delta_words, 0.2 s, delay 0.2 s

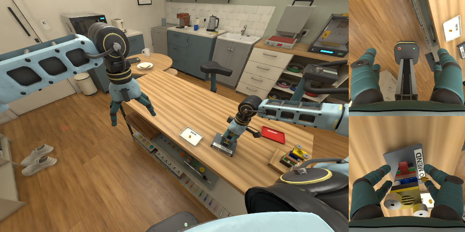R 291 521 349, 0 100 0, -74 0 -68, 61, tips 18 -38 131, 19 39 130, -19 46 131, -19 -40 131. L -143 294 297, 0 100 0, 94 0 35, 112, tips 19 66 131, 19 -66 131, -19 -66 131, -19 66 131. Base. Camera 606, 0 71 70, 100 0 0

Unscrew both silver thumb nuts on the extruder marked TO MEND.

R left 3 up 1 away 2 ccw 2 open 5t500497500i500503500m500495500r500498500 L right 0 B500500500
